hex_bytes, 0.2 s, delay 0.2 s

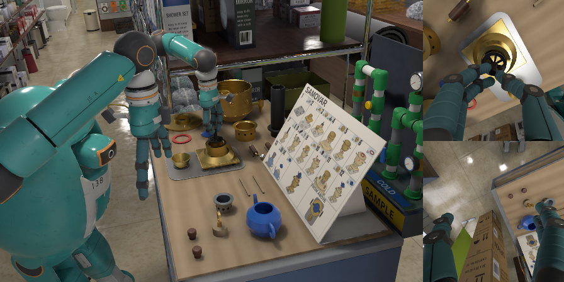R -141 413 684, 0 100 0, 14 0 99, 126, tips 0 -75 146, 12 74 147, -12 74 147. L -33 593 1227, 5 100 2, -44 4 -90, 1, tips 0 10 146, 12 -12 148, -12 -5 144. Base. Camera 727, -3 46 89, 100 7 0

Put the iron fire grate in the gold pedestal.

8008008008008008000008008008008008008008008008007FE7FF858800800800FFF800800800800800800800800800800800800
